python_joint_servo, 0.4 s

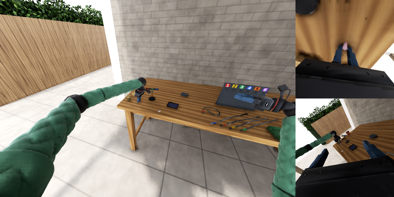R joints 18 30 26 118 -87 77 -16, 695 -439 275, 64 77 -7, 73 -63 -27, 110. L joints 77 30 -80 74 68 -94 114, 960 207 14, 7 18 -98, -95 32 0, 17. Torso joints 584. Camera 152 10 564, 84 11 -54, 13 -99 0
right.servo_j([0.320, 0.517, 0.450, 2.063, -1.524, 1.338, -0.272])
right.gripper.move(0.110)
left.servo_j([1.352, 0.527, -1.405, 1.288, 1.191, -1.637, 1.984])
left.gripper.move(0.017)
torso.move(0.584)

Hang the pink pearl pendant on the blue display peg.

right.servo_j([0.320, 0.518, 0.450, 2.064, -1.525, 1.338, -0.270])
left.servo_j([1.404, 0.483, -1.531, 1.324, 1.007, -1.724, 2.073])
left.gripper.move(0.015)
